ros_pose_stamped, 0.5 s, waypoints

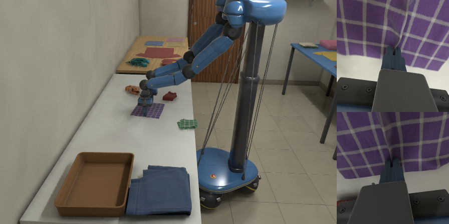R 593 -49 13, 0 0 -100, 99 -11 0, 2. L 617 149 13, 1 0 -100, -99 11 -1, 2. Base. Camera 393 1942 950, 3 -89 -45, -100 -4 2
right_pose: {position: {x: 0.5930, y: -0.0493, z: 0.0133}, orientation: {x: 0.744, y: 0.668, z: -0.002, w: 0.002}}
right_gripper: {position: 0.0023}
left_pose: {position: {x: 0.6166, y: 0.1490, z: 0.0133}, orientation: {x: -0.667, y: 0.745, z: -0.002, w: 0.002}}
left_gripper: {position: 0.0021}
base: {forward: 0.0000, left: 0.0000, turn_left: 0.000}

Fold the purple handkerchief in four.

right_pose: {position: {x: 0.5913, y: -0.0500, z: 0.0450}, orientation: {x: 0.750, y: 0.661, z: 0.009, w: 0.014}}
right_gripper: {position: 0.0050}
left_pose: {position: {x: 0.6175, y: 0.1480, z: 0.0448}, orientation: {x: -0.661, y: 0.750, z: -0.015, w: 0.010}}
left_gripper: {position: 0.0035}
base: {forward: 0.0000, left: 0.0001, turn_left: 0.000}
